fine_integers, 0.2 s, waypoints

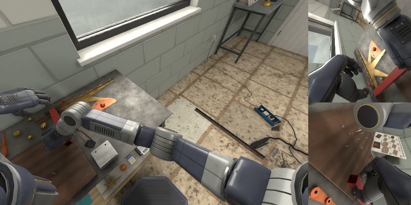R 306 392 87, 35 35 -87, -70 71 0, 13, tips 16 22 124, 16 55 126, 7 45 63, -11 43 56, -22 42 51. L 385 456 212, 33 33 -89, -70 71 0, 44, tips 15 -17 124, 21 -76 125, 4 -76 125, -13 -77 121, -27 -78 109. Base. Head 0 53. Camera 107 3 622, 60 0 -80, 0 -100 0
30620,39242,8696,-10067,24463,2690,1299,1598,2207,12448,1609,5533,12554,673,4479,6302,-1057,4306,5580,-2203,4170,5066,38528,45636,21189,-10134,24858,2560,4362,1524,-1731,12445,2066,-7579,12525,425,-7608,12497,-1269,-7662,12123,-2743,-7847,10905,0,0,0,7,9204

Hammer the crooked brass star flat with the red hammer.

30566,39227,8752,-10008,24471,2634,0,1932,5802,11149,2317,2396,10839,671,4482,6297,-1078,4332,5535,-2147,4128,5112,42801,49826,13080,-11449,28093,679,4434,1530,-1696,12446,2062,-7615,12524,429,-7641,12490,-1265,-7668,12119,-2752,-7832,10893,31,4,-8,5,9202
